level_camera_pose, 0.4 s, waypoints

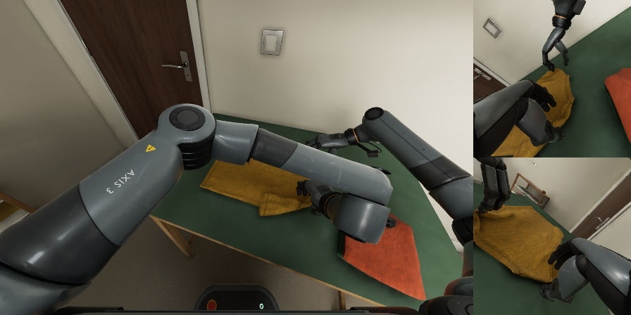R 326 478 460, -22 97 6, -94 -23 26, 43, tips 17 17 124, 26 76 124, 6 76 125, -15 77 121. L 243 467 254, 0 99 14, 1 14 -99, 43, tips 17 -17 123, 26 -76 124, 6 -77 124, -15 -76 121. Base. Head 0 46. Camera 524, 0 72 70, 100 0 0
R581619365478597506406477526043t500500500i500500500m500500500r500500500 L561617313500599514501514401043t500500500i500500500m500500500r500500500 B500500500 E500500

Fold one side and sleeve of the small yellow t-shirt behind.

R583613365481598505406481529043m500501500 L560607314500599513501513401043i500499500 E499500
